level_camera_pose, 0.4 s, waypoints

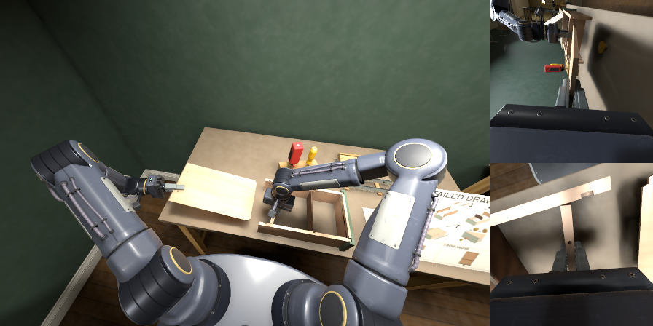R 129 718 324, 0 100 0, -93 0 37, 12. L -261 650 388, 98 17 4, -17 99 3, 6. Base. Camera 1583, 0 78 63, 100 0 0
R532680331500600500407500537012 L435662347598517504483599503006 B500500500

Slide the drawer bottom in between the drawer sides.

R532655331500600500407500536000 L435662347599516504484599503000
